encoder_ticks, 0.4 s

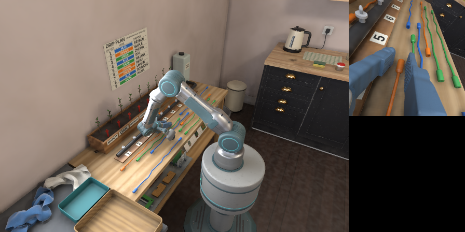R joints 6 47 111 -64 72 -29, 441 -256 22, -35 -82 -44, -93 34 12, 24. Torso joints 92. Base. Camera 92 916 1001, 21 -77 -60, -97 -25 -1
2116,2581,3314,1317,2864,1715,24,92,0,0,2048

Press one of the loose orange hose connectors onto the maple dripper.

2113,2554,3323,1320,2871,1697,24,92,0,0,2048
